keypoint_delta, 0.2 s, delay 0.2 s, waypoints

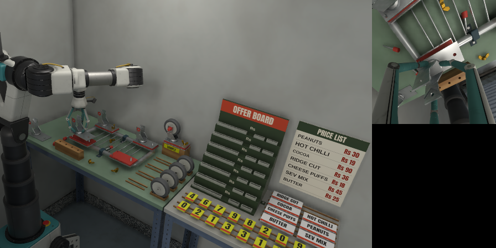R -485 887 1529, 0 100 -2, 0 -2 -100, 36, tips 0 -23 196, 19 12 198, -24 15 199. Base. Camera 981, 6 45 89, 99 -13 0

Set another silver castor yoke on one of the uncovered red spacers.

R495509515509502483509497492t500533488i455476475m547468474 B500500500
